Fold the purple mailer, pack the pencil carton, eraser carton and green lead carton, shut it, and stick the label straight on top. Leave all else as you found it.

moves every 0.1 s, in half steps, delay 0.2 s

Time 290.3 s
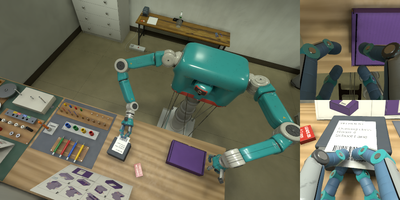C558 R476749331479525406438571533006t500490623i512500624m500509623r489500623e470692436 L608721284500600500410500457035t500524623i525500623m500475623r475500623e676657309

Rm500495499r506500499
Rt500505497i493500497m500494496r506500496
Rt500512494i484500492m500485490r515500490
Rt500517490i476500485m500477483r523500483
Rt500516490i475500483m500476482r524500482
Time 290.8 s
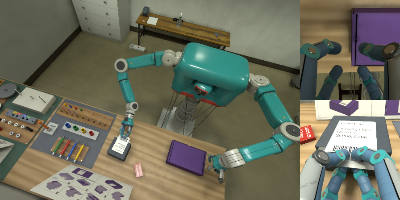C558 R476749331479525406438571533002t500491623i511500623m500506624r493500624e470692436 L608721284500600500410500457035t500524623i525500623m500475623r475500623e676657309

Rt500514491r523500483
hold
Ri477500484
Rt500513492
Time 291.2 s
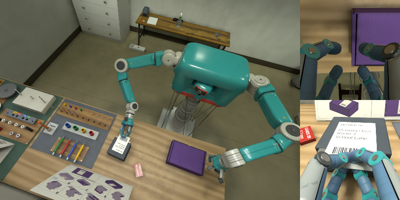C558 R476748331479525405438571532000t500494622i509500623m500506623r494500623e470692436 L608721284500600500410500457035t500524623i525500623m500475623r475500623e676657309

hold
R503498503
R502490505
R504480508
R504472512i479500486m500476482r523500483
R507464517
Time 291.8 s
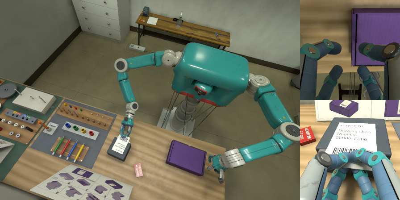C558 R476747331479525406438571533000t500494622i507500622m500506623r494500623e470690437 L608721284500600500410500457035t500524623i525500623m500475623r475500623e676657309

R505460515t500508495i487501492m500482488r516500489
R507460517i487501492
R509456522i487501492
R513450534i486501492
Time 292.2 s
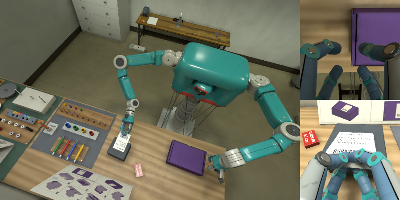C558 R477741334479525406438571533000t500494622i507500622m500506623r494500623e468684440 L608721284500600500410500457035t500524623i525500623m500475623r475500623e676657309

R518448545
R539458533
R574476501
R597492477500498500500
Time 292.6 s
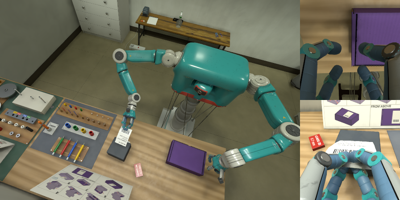C558 R481731341479525406438571533000t500494622i507500622m500506623r494500623e467675445 L608721284500600500410500457035t500524623i525500623m500475623r475500623e676657309

R604496469
R604496471500498500500i487501492m500481487
R606496472e520564424
R606496472500498500500e529564419
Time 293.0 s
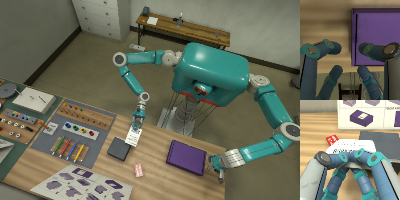C558 R501729336480526405438571533000t500494622i507500622m500506623r494500623e469687434 L608721284500600500410500457035t500524623i525500623m500475623r475500623e676657309

R606496470e538566416
R604496471500498500500i487501492e547564417
R606496472i487501492
R606496472i487501492m499481486
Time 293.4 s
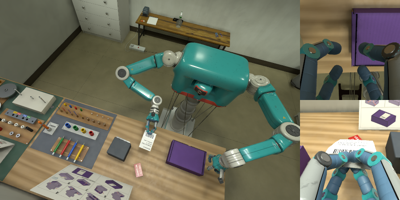C558 R524729329481526405438571532000t500494622i507500622m500506623r494500623e476701416 L608721284500600500410500457035t500524623i525500623m500475623r475500623e676657309

R606494472498498499500t500508496i487501492
R606496472i487501492
R604496471500498500500i487501492m499480486
R603496473i487502492m499480486
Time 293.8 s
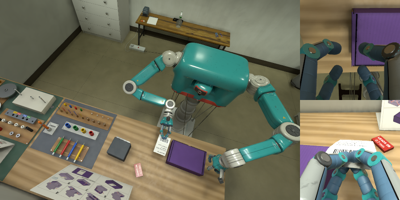C558 R546729323482525405437572531000t500493622i507500622m500506623r494500623e492712399 L608721284500600500410500457035t500524623i525500623m500475623r475500623e676657309

R603494473500498500500i487502492m499480486
R606496472i487502493m499480486
R606498472500498500500i487502493m499480486
R588512478i487502493m499480486
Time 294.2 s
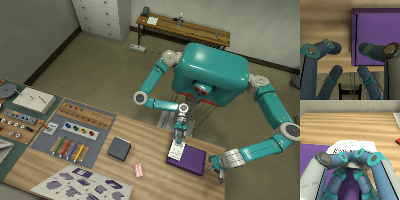C558 R569729316483525405437571530000t500493622i507500622m500506623r494500623e511718385 L608721284500600500410500457035t500524623i525500623m500475623r475500623e676657309

R556530486i487502492
R525542494i487502492m499480485
R509542499i487502492m499480485
R502536501i487502492m499480485
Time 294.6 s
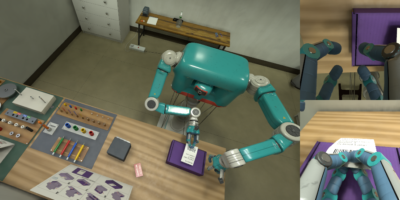C558 R584733311483526405437571530000t500493622i507500622m500506623r494500623e524721381 L608721284500600500410500457035t500524623i525500623m500475623r475500623e676657309

R501530503i487502493m499480486
R501520503i488502493m499480486
Ri488502493m499480486
Ri487502492m499480485
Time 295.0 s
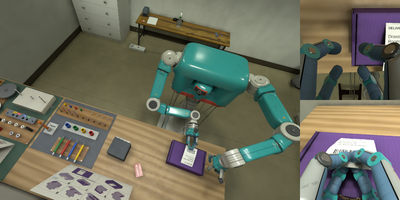C558 R585741311483526405437571530000t500493622i507500622m500506622r494500623e525723383 L608721284500600500410500457035t500524623i525500623m500475623r475500623e676657309

Ri487502492m499480485
Ri488502492m499480485
R497496501i488502493m499479485 L483502507
R494496498500502500500i488502493m499479485 L449514518
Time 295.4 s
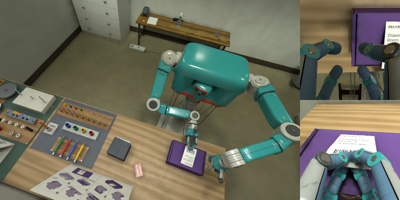C558 R585742311484526405437571530000t500493622i507500622m500506622r494500623e525723383 L608721284500600500410500457035t500524623i525500623m500475623r475500623e676657309

R492498497i488502493m499479485 L425522526
Ri488502493m499479485 L418526528
Ri488502493m499479485 L420526529
Ri488502494m499479485 L420528529
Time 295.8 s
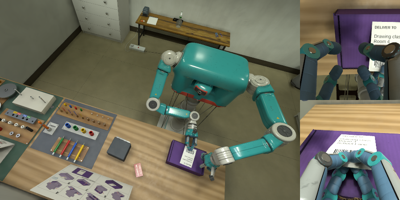C558 R584742310483526405437571531000t500493622i507500622m500505622r494500623e525723383 L594726288500600500410500457035t500524623i525500623m500475623r475500623e663661310

Ri488502494m499479485 L432534525500498500500
Ri488502493m498479484 L453542517
Ri488502493m498479485 L478550509
Ri488502493m498479485 L492552504
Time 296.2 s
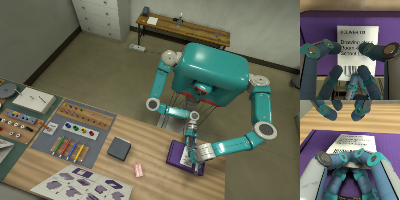C558 R584742310483526405437571531000t500493622i507500623m500505622r494500623e525723383 L580734293501600500410501457035t500524623i525500623m500475623r475500623e649667313

Ri488502493m498479485 L499544502
Ri488502493m498479485 L501530503
Ri488502493m498479485 L501518503
Ri488502493m498479485 L501516503
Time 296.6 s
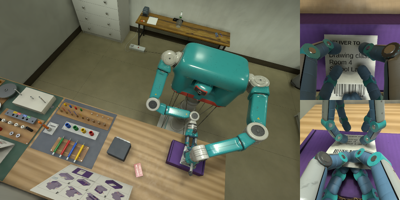C558 R584742310483526405437571531000t500493622i507500623m500505622r494500623e525723383 L579744294500600500410500457035t500524623i525500623m500475623r475500623e646672314

Ri488502493m498479485 L501516503
Ri488502493m498479484 L499514502
Ri488502493m498479484 L501512503
Ri488502493m498479484 L501512503
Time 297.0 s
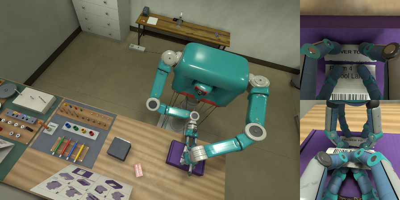C558 R584742311483526405437571531000t500493622i507500623m500506622r494500623e525723383 L579746294500600500410500457034t500524623i524500623m500476623r476500623e646674315

Ri488502493m498479484 Lm500498501r499500501
Ri489502493m498479484 Lt500502501i501500501
Rt499508496i489502494m498479485
Rt499508496i489502494m498479485 Lm500497501
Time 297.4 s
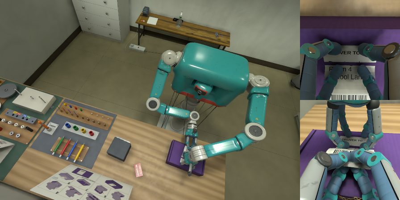C558 R584742311483526405437571531000t500493622i507500622m500506622r494500622e525723383 L579747294500600499410499457033t500523622i524500622m500476623r476500623e646674315

Rt499508496i489502494m498479485
R499498497i489502493m498479484 Lt500503502i502500502
Rt499508495i489502493m498479484 Lr498500501
Rt499508495i489502493m498479484 Lm500496501
Ri489502494m498479485 Lt500504502
